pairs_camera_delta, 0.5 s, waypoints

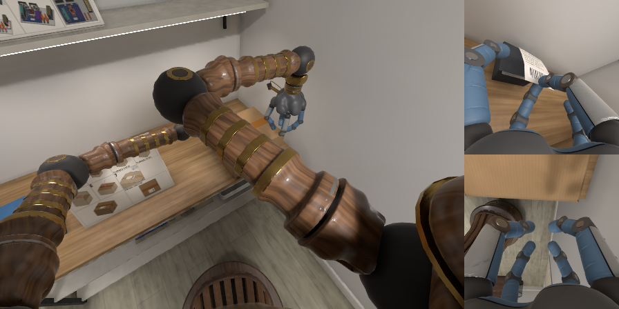R 214 -119 785, 0 62 78, 99 13 -10, 42, tips 0 -30 179, 30 0 179, 0 31 179, -31 0 179. L -252 -244 1042, -10 -50 86, -3 -86 -51, 0, tips 0 5 175, 84 0 179, 0 -9 178, -85 0 179. Base. Camera 845, 0 -62 -78

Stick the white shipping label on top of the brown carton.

R: position x=+0 y=+0 z=-1 rotation rx=+0.1 ry=+0.0 rz=+0.0 grip=+1 thumb thumb_x=+0 thumb_y=+0 thumb_z=+0 index index_x=+0 index_y=+0 index_z=+0 middle middle_x=+0 middle_y=+0 middle_z=+0 ring ring_x=+0 ring_y=+0 ring_z=+0 | L: position x=+75 y=+12 z=-96 rotation rx=-6.2 ry=+13.0 rz=+18.4 thumb thumb_x=+0 thumb_y=-12 thumb_z=-8 index index_x=+0 index_y=+0 index_z=+0 middle middle_x=+0 middle_y=+14 middle_z=-9 ring ring_x=+0 ring_y=+0 ring_z=+0 | base forward=+0 left=+0 turn_left=+0.0
